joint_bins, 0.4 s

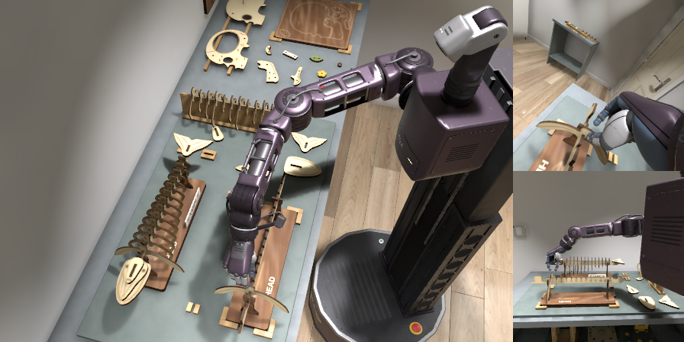R joints 84 -1 -95 58 99 -43 -1, 553 191 190, -13 13 -98, 53 85 5, 5, tips 12 27 105, 13 52 105, 6 36 60, -9 33 54, -18 33 49. Torso joints 739. Base. Camera 637 659 1289, -12 -57 -81, -98 21 0

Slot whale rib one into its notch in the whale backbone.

147 189 109 221 83 145 209 15 128 128 128 128 128 128 128 128 129 128 129 129 128 128 128 128 128 128 128
